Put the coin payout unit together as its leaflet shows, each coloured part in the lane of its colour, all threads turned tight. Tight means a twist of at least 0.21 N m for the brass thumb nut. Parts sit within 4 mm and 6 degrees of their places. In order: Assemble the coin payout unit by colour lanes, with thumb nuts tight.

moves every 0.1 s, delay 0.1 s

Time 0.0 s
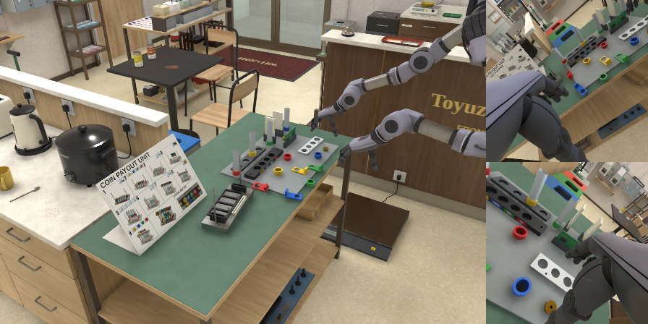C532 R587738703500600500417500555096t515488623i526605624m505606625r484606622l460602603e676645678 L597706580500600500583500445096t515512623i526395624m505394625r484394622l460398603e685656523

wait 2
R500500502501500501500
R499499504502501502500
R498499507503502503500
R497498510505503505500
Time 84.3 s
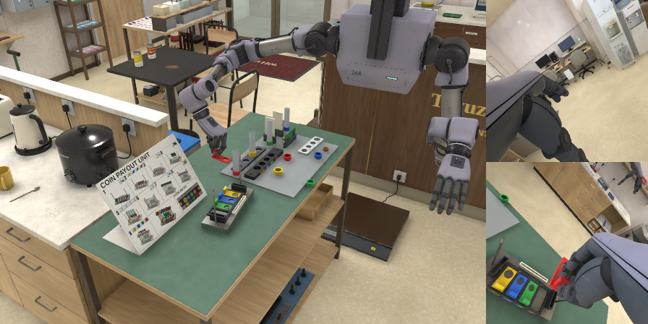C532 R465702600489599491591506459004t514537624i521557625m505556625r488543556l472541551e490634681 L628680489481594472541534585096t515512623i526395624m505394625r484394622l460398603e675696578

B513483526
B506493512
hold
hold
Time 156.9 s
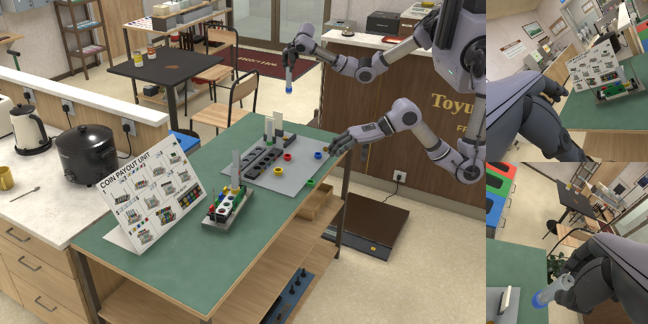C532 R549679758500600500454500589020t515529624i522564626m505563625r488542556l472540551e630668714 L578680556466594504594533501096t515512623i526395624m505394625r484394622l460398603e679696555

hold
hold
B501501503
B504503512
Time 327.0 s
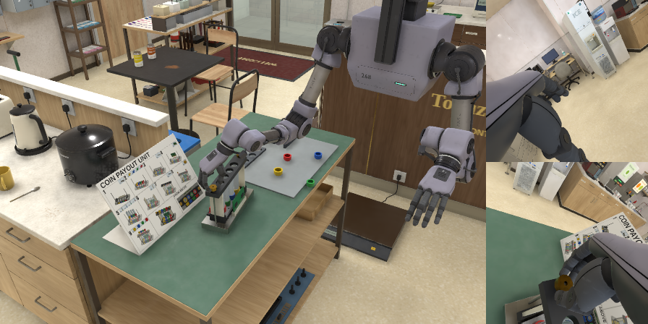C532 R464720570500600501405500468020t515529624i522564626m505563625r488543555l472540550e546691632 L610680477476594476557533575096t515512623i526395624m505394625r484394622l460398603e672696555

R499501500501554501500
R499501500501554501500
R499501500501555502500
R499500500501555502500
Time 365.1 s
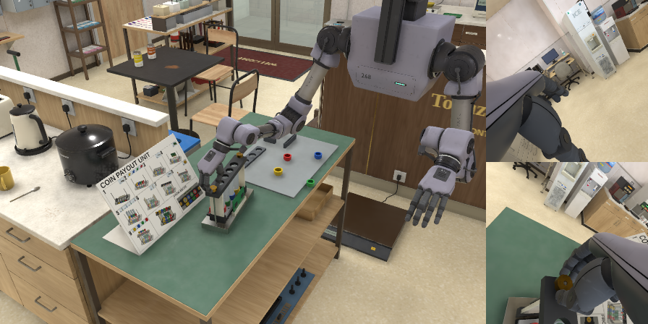C532 R465721570501600500425500434019t514530624i522564625m505563625r488541558l473538553e541690640 L610680477476594476557533575096t515512623i526395624m505394625r484394622l460398603e672696555

R500500499502536501500t506532487r500501499l500501498
R500500500502530500500
R500500500501528500500
R500500500501526500500
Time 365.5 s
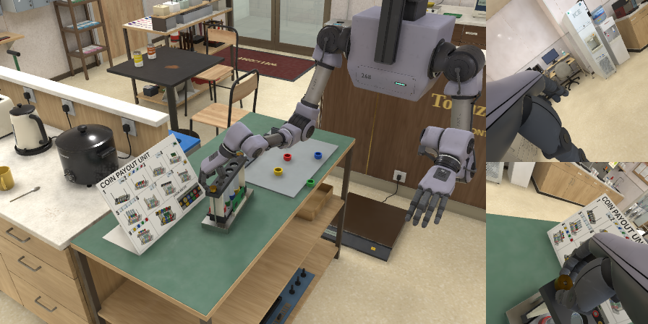C532 R465721570500600499401500488019t514530624i522564625m505563625r488542556l472540551e549692627 L610680477476594476557534575096t515512623i526395624m505394625r484394622l460398603e672696555

R500500500501526500500
R499500500501526500500
R500500500501526500500
R500500500501525500500
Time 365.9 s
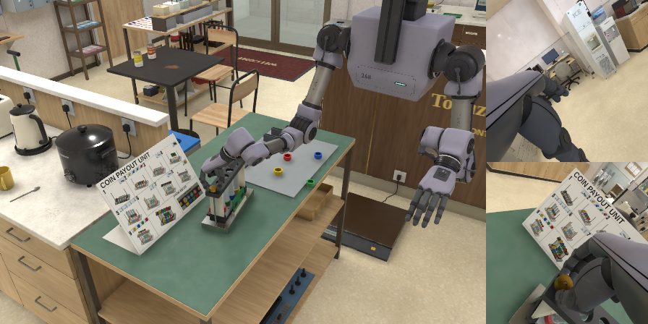C532 R465721570500600500403500525019t514530624i522564625m505563625r488542556l472540551e549690618 L610680477476594476557533575096t515512623i526395624m505394625r484394622l460398603e672696555

R500500500501526500500
R500500500501526500500
R500500500500526500500t507532487r500501500l500501500
R500500500500525500500
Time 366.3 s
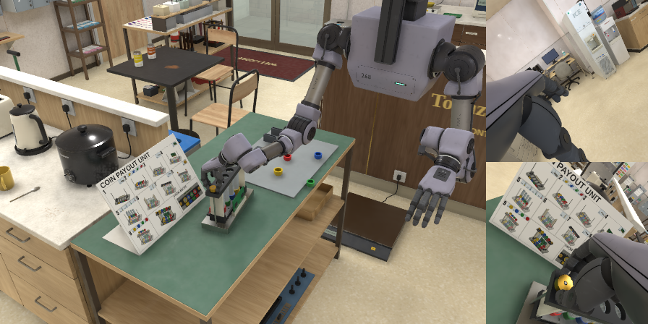C532 R464721570500600500419500558019t513530624i522564625m505563625r488542556l472540551e547685609 L610680477476594476557534575096t515512623i526395624m505394625r484394622l460398603e672696555

R500500501500526500500
R500500500501526500500
R500500500501525500500
R500500500500526500500
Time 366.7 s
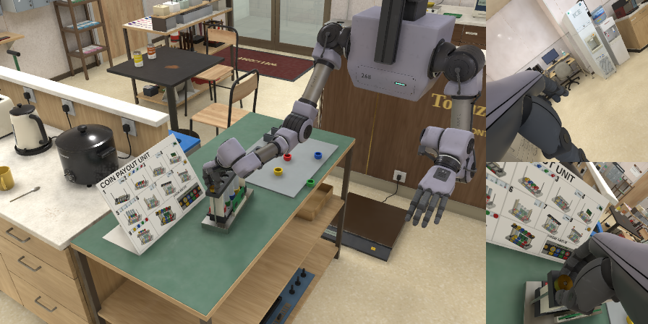C532 R464721570500600500445499583019t514530624i522564625m505563625r488543556l472540551e542680602 L610680477476594476557534575096t515512623i526395624m505394625r484394622l460398603e672696555

R500500501500526500500
R500500501500526499500t508532487
R501500501500525499500
R501499501500517500500
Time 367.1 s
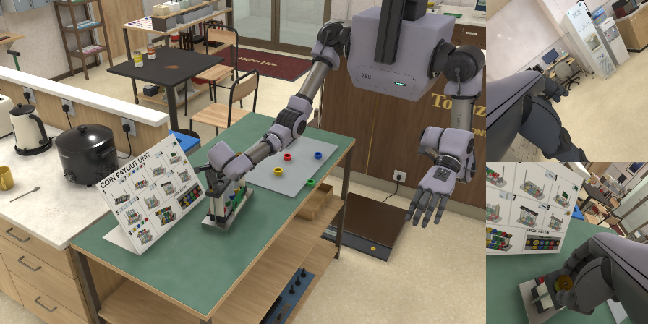C532 R464721570500600500478500597019t513530624i522564625m505563625r488543556l472540551e536671596 L609680477476594476557534575096t515512623i526395624m505394625r484394622l460398603e672696555

Rt510532486
hold
R500500500
R500500500
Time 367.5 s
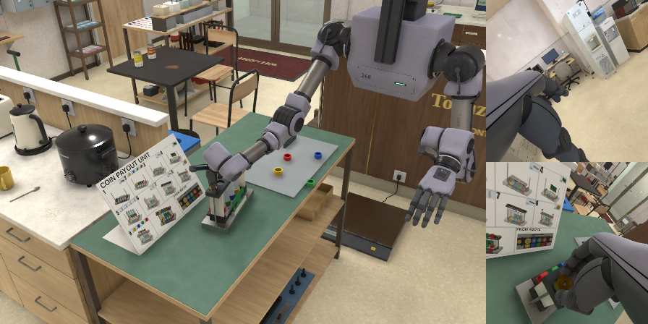C532 R464721570499600500487500599019t514529624i522564625m505563625r488543556l472540551e533668594 L610680477476594476557533575096t515512623i526395624m505394625r484394622l460398603e673696555

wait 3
R501500500t506526490i499486495m500489495
R501499500t502510497i500495498m500496498
R502499500500502500500t500499500i500501500m500501500
hold
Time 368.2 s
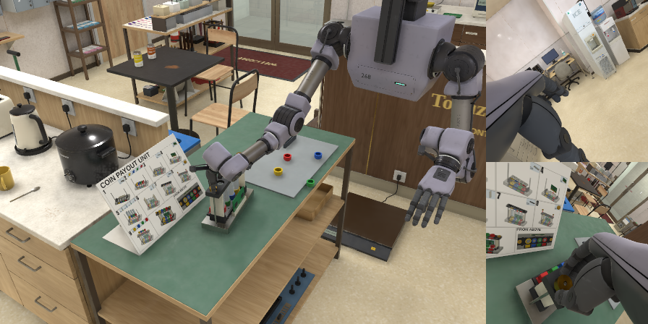C532 R464721570499600500487500599020t515529624i522564625m505563625r488543556l472540551e533668594 L609680477476594476557533575096t515512623i526395624m505394625r484394622l460398603e672696555

R501500500500493499500
R500500500500480499500t500500499i500500499m500501500
R500500500500467500500t500498500i500501500m500503500
R500501500500458500500t500494500i501506500m500507500r500499502l500499502
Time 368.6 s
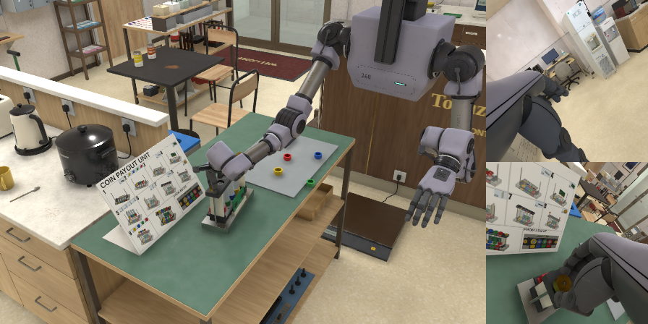C532 R465721570500600500471500596024t515527624i522567625m505565625r488543556l472540551e535670595 L609680477476594476557533575096t515512623i526395624m505394625r484394622l460398603e672696555

R501501500500455500500t500493500i501507500m500507500r500498506l500499504
R500500500499456501500t500496500i500504500r500497507l500499504
R500500500499462501500r500498506l500499505
R500500501500470501500i500499500r500499504l500499504
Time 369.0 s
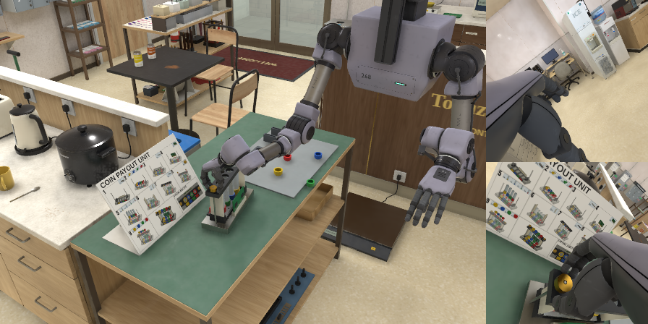C532 R465721570500600500421500561037t515521624i523573625m505572625r489540562l473539555e545683606 L610680477476594476557533575096t515512623i526395624m505394625r484394622l460398603e673696555

R500500500500483500500l500499504
Rt500501500r500500502l500499502
hold
hold
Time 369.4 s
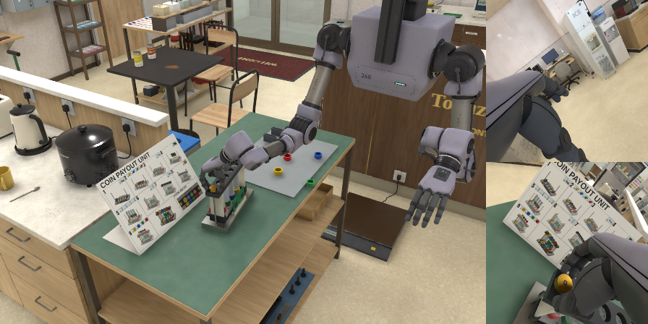C532 R465721570500600500410500543036t515521624i523572625m505572625r489540566l473538559e548687612 L610680477476594476557533575096t515512623i526395624m505394625r484394622l460398603e673696555

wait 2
Rt500503500i500497500m500497500
R499500501t500504500i500495500m500496500
Rt500504500m500496500
Rt500504500i500495500m500496500
R500500500500501500500i500495500m500496500
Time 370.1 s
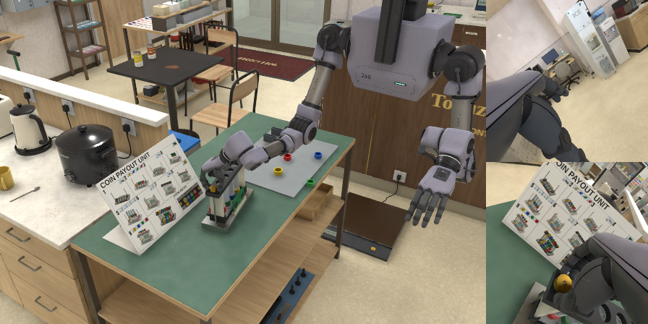C532 R465721570500600500410500543028t515525624i522568625m505569625r489540566l473538559e548687613 L610680477476594476557533575096t515512623i526395624m505394625r484394622l460398603e673696555

Rt500503500i500495500m500496500
Rt500499500i500501500m500496500
Rm500496500
R501500499500501500500t501500500i500498499m500501500
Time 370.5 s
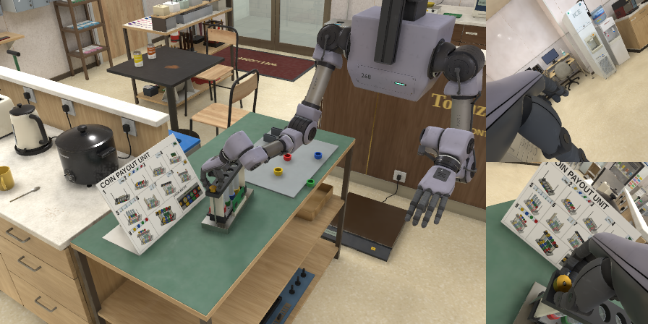C532 R464721570500600500410500544024t515526624i522566626m505564625r489540566l473538559e548687612 L609680477476594476557533575096t515512623i526395624m505394625r484394622l460398603e673696555

R501500499500502500500t501512497i499491498m500496498r500501499l500500499
R500500499500505500500t502520494i499488497m500492496r500500497l500500497
R500500500500509500500t501517495m500492497
R500500500500511500500t502519495i499488497m500491497r500500497l500500498
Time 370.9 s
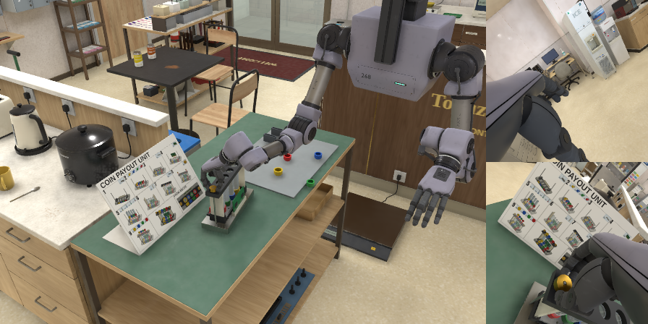C532 R465721570500600500412500548020t514529624i522565625m505563625r489540564l473538557e548687612 L610680477476594476557533575096t515512623i526395624m505394625r484394622l460398603e672696555

R500500500500511500500t504522493i499487496m500490496r500500497l500500498
R501500500500511500500r500500497l500500498
R501500500500511500500t506524492i499487496m500490496r500500497l500500498
R500500500500511500500t506527490i499485495m500488495r500501497l500501498
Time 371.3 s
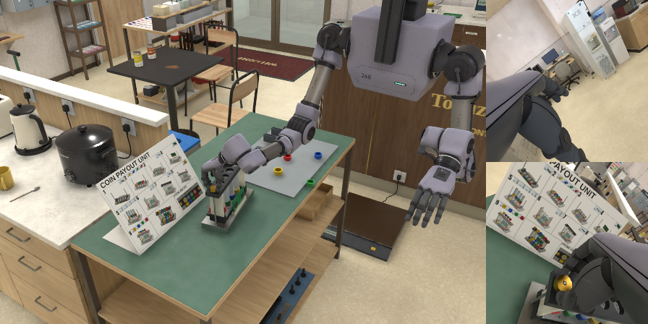C532 R465721570500600500421500561019t512529624i522564625m505563625r489540560l473538555e546685608 L610680477476594476557533575096t515512623i526395624m505394625r484394622l460398603e672696555

R500500500500511500500t507530488i499483494m500487494r500501497l500501498
R500500500500508500500t508531487i499482493m500487494l500501498
Rt510531487r500501498l500501498
hold
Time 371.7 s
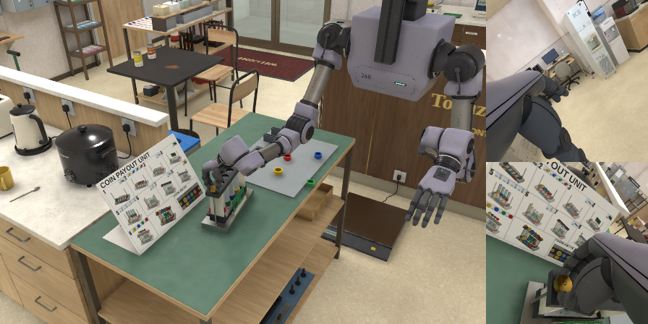C532 R465721570499600500429500571018t511530623i522564625m505562624r488541557l473539552e545683606 L610680477476594476557533575096t515512623i526395624m505394625r484394622l460398603e672696555

hold
R500500500500504500500
R500500500500507500500
R500500500500509500500t511531487r500501500l500501500
R500500500500509500500
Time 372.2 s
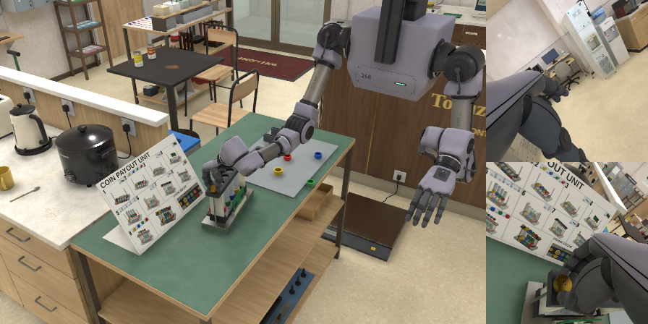C532 R465721570499600500431500573018t511530623i522564625m505562624r488542556l472539551e544682605 L610680477476594476557533575096t515512623i526395624m505394625r484394622l460398603e673696555

hold
Rt513531486
R500500500
hold
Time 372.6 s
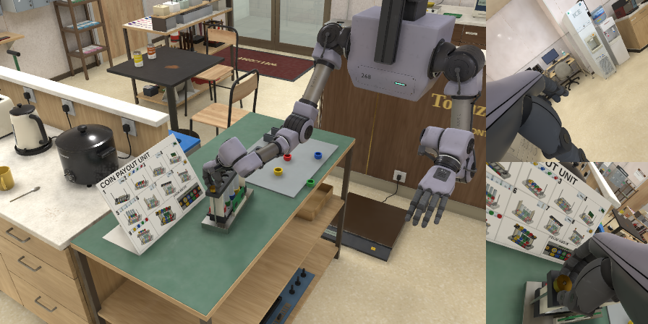C532 R465721570499600500438500578019t512530624i522564625m505562624r488543556l472540551e543681603 L610680477476594476557533575096t515512623i526395624m505394625r484394622l460398603e672696555

R500500500500502499500
R500500500500506499500t506531487
R500500500500510500500
R501500500500513500500
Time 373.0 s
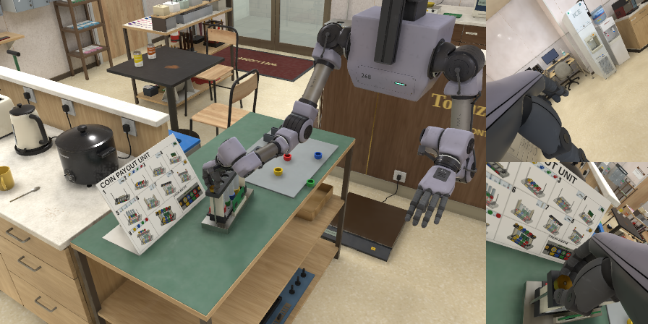C532 R464721570500600500440500580019t516529624i522564625m505562624r488543556l472540551e542680603 L610680477476594476557533575096t515512623i526395624m505394625r484394622l460398603e673696555

R501500500500513500500
hold
hold
R501500501
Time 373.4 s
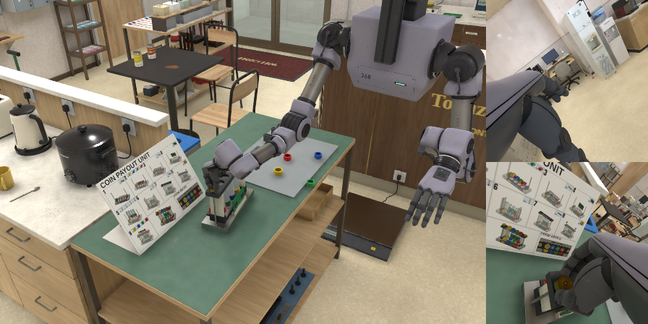C532 R464721570499600500452500588019t515530624i522564625m505563625r488543556l472540551e540677600 L609680477476594476557534575096t515512623i526395624m505394625r484394622l460398603e672696555

hold
Rt506524492i499486496m500489496
Rt502508498i500495499m500496499
Rt500500499i500501500m500501500
Rt500500499
R501500500500501500500t501500500i500501500m500501500
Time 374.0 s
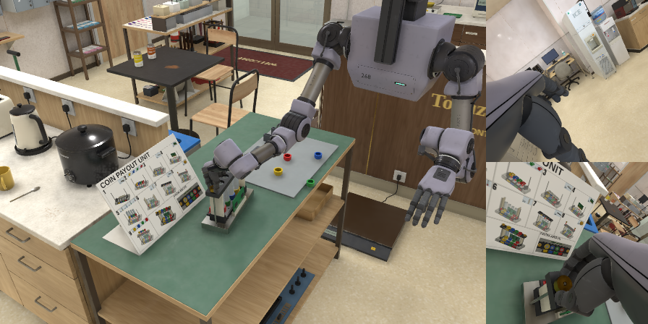C532 R464721570500600500452500588022t514528624i522565626m505564625r488543556l472540551e540677600 L609680477476594476557533575096t515512623i526395624m505394625r484394622l460398603e672696555

Rm500501500
Rt500498500i500502500m500503500
Rt500494500i501507499m500506500r500499503l500499502
Rt500492500i501508499m500507500r500498506l500499504
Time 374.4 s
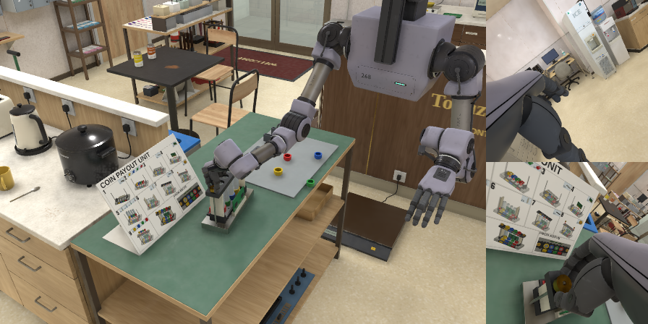C532 R465721570499600500453500588024t515527624i522567626m505565625r488543556l472540551e540677600 L610680477476594476557533575096t515512623i526395624m505394625r484394622l460398603e673696555

Rt501495500i500505500r500498507l500499504
Rm500503500r500499505l500499504
Rr500499504l500499504
Rt500501500i500499500l500499503
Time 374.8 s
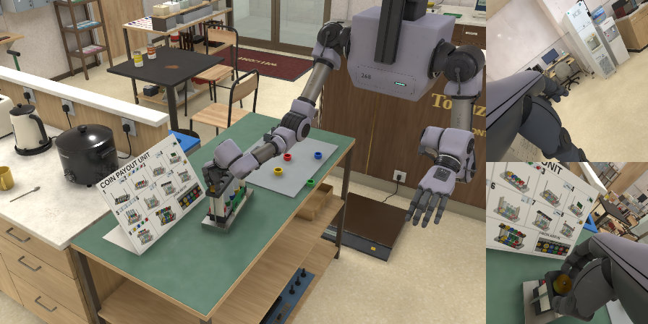C532 R465721570500600500453500588039t515520624i523574625m505572625r489540563l473539555e540677600 L610680477476594476557533575096t515512623i526395624m505394625r484394622l460398603e673696555

Rt500501501l500499502
hold
hold
R500500500500498500500
R500500500500487500500
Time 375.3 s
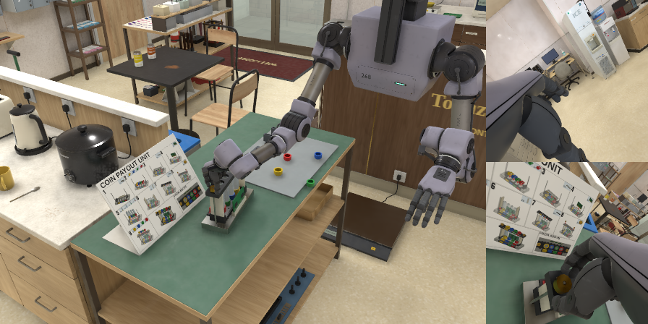C532 R465721570500600500453500588038t515520625i523573625m505573625r489540566l473538559e540677600 L610680477476594476557533575096t515512623i526395624m505394625r484394622l460398603e673696555

R500500500500473500500
R500501501500458500500
R500500500500449500500
R500500501500443500500
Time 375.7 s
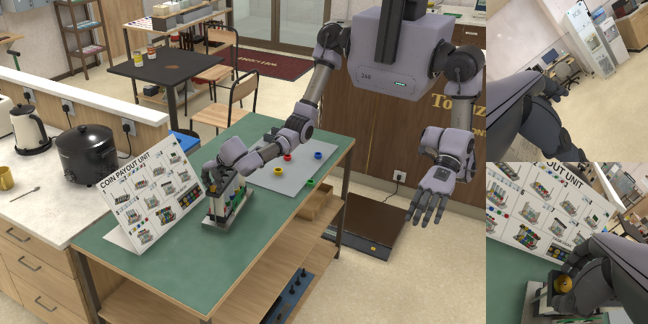C532 R465721570500600500432500574038t515521625i523573625m505573625r489540566l473538559e545683606 L610680477476594476557533575096t515512623i526395624m505394625r484394622l460398603e673696555

R500500501500443500500
R500500501499442500500
R500499500499443500500
R499499500499443500500
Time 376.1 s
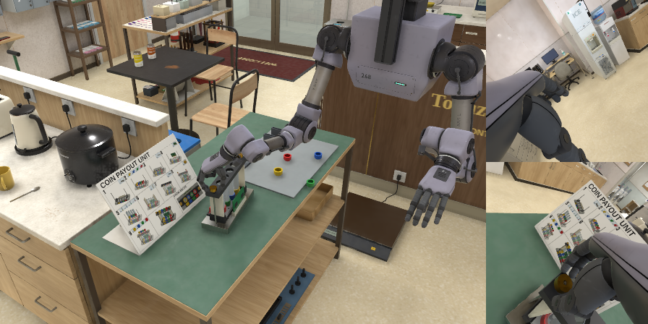C532 R465721570501600501400501493038t515521625i523573625m505573625r489540566l473538559e549691624 L610680477476594476557533575096t515512623i526395624m505394625r484394622l460398603e673696555

R499499500499442500500
R499499500498441500500
R500499500498443499500
R500499500499442499500
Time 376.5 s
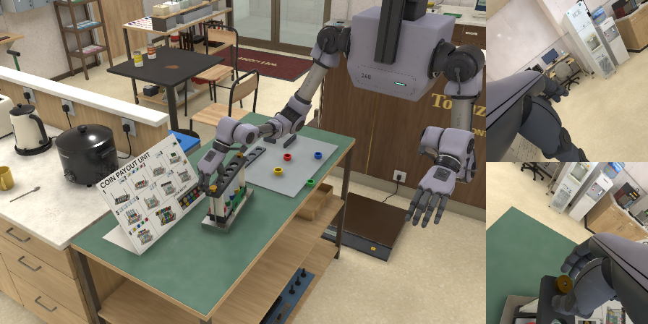C532 R465721570499600501437500423038t515521625i523573625m505573625r489540566l473538559e539689641 L610680477476594476557533575096t515512623i526395624m505394625r484394622l460398603e673696555

R499499500499443499500
R499499500499442498500
R499499500500444498500
R500498500499451499500
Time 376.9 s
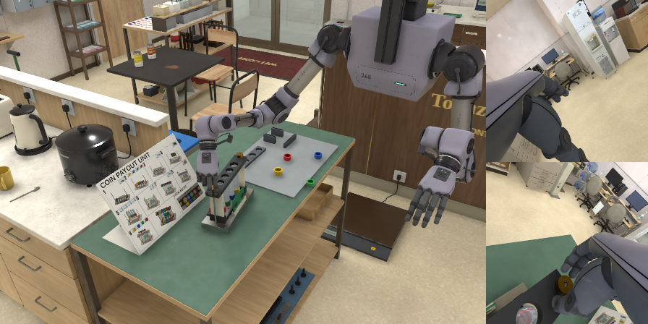C532 R465721570499600501513501401038t515521625i523573625m505573625r489540566l473538559e524679641 L610680477476594476557533575096t515512623i526395624m505394625r484394622l460398603e673696555

R501497499499462499500
R501489500500478499500
R501479499501491499500
R503470497501497499500
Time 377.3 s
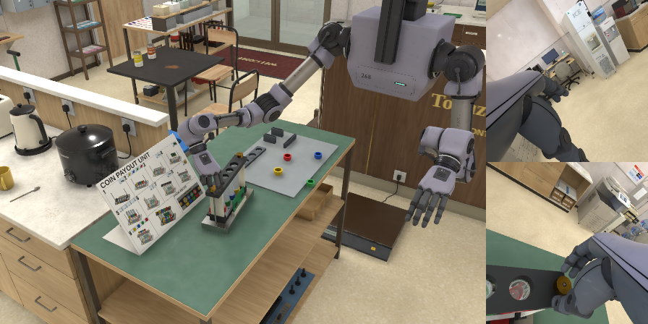C532 R465719570499600499562500422038t515521625i523573625m505573625r489540566l473538559e516671628 L610680477476594476557534575096t515512623i526395624m505394625r484394622l460398603e672696555

R506465493501498499500
R511465485501496499500
R516469480500493499500
R517476480500493499500
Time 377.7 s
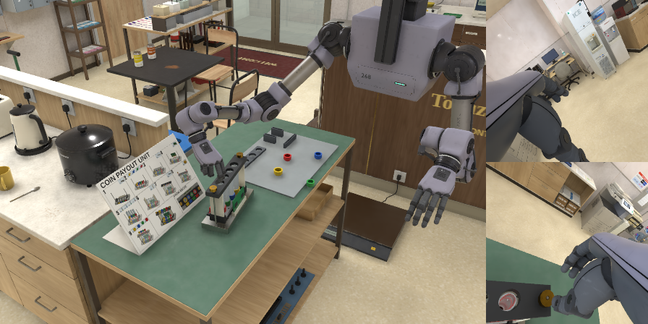C532 R467706567499600500566500425038t515521625i523573625m505573625r489540566l473538559e515669626 L609680477476594476557533575096t515512623i526395624m505394625r484394622l460398603e673696555

R514482484500494499500
R508490490
R503496496500498500500
hold
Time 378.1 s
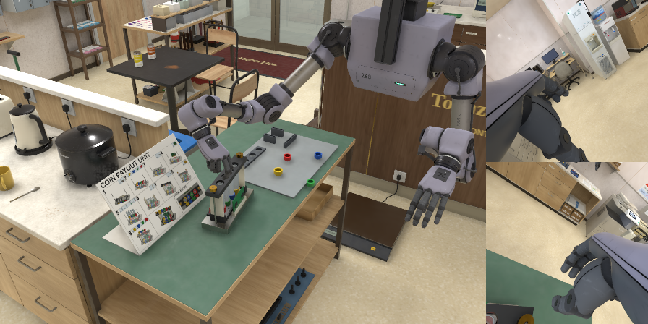C532 R473698560500600500572500431038t515521625i523573625m505573625r489540566l473538559e516668620 L610680477476594476557533575096t515512623i526395624m505394625r484394622l460398603e672696555

R500500500500500500500
B499500499
B492498493
B478495481
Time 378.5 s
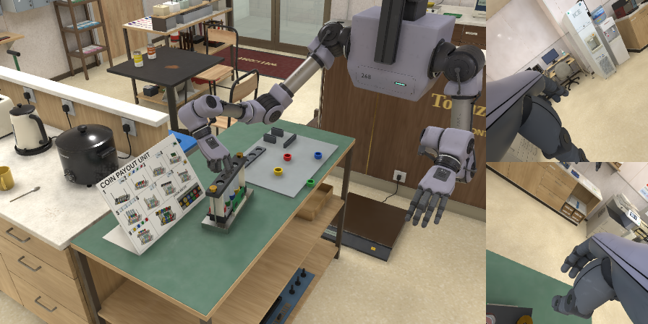C532 R473698560500600500572500431038t515521625i523573625m505573625r489540566l473538559e516668620 L610680477476594476557533575096t515512623i526395624m505394625r484394622l460398603e672696555

B463493468
B449491457
B443490451
B442489450
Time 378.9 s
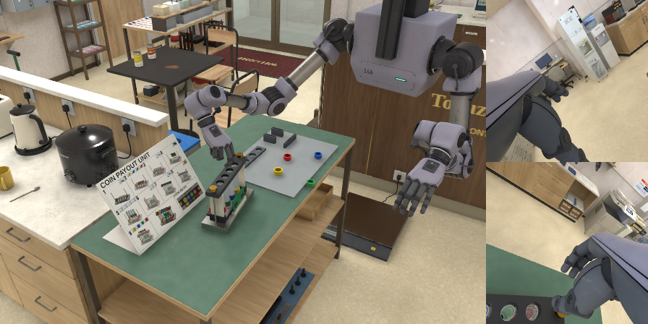C532 R475698585500600500567500425038t515521625i523573625m505573625r489540566l473538559e523668640 L605680491474594478563533570096t515512623i526395624m505394625r484394622l460398603e674696564

R500500500 B445490452
B455492461
B468494472
B485497486
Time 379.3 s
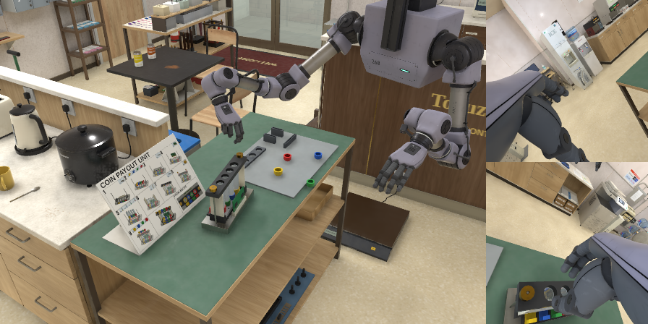C532 R484698625500600500556500417038t515521625i523573625m505573625r489540566l473538559e539668674 L600680515472594482572533561096t515512623i526395624m505394625r484394622l460398603e678696577

hold
hold
hold
hold
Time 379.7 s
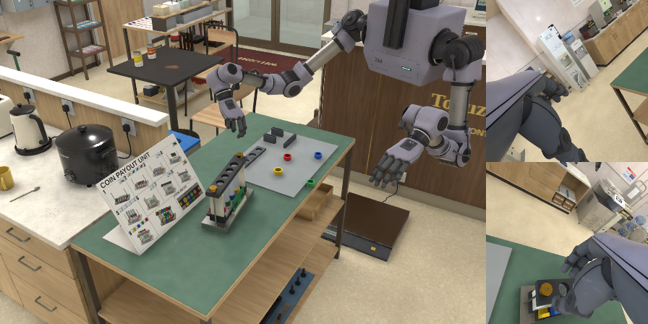C532 R486698631500600500554500416038t515521625i523573625m505573625r489540566l473538559e542668679 L599680518471594482573534559096t515512623i526395624m505394625r484394622l460398603e679696580

hold
hold
R503509494500498500500
R506519489500496500500
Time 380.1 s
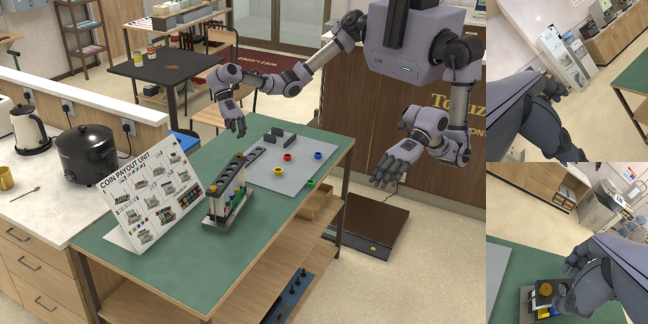C532 R486698631500600500554500416038t515521625i523573625m505573625r489540566l473538559e542668679 L599680519471594483573533559096t515512623i526395624m505394625r484394622l460398603e679696579

R507526489500495500500
R504526493
R501521497
R501513499
